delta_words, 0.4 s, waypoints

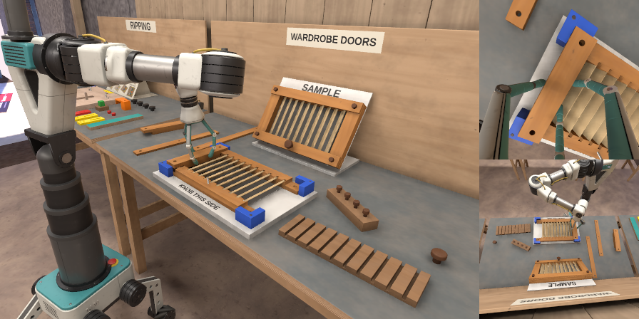R -146 495 1090, 12 99 7, 68 -3 -73, 63, tips 0 -39 201, 31 19 201, -32 20 201. Base. Camera 549, 0 42 91, 100 0 0

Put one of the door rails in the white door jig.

R right 1 down 12 near 1 close 15t500509499i499494499m500496500 B500500500
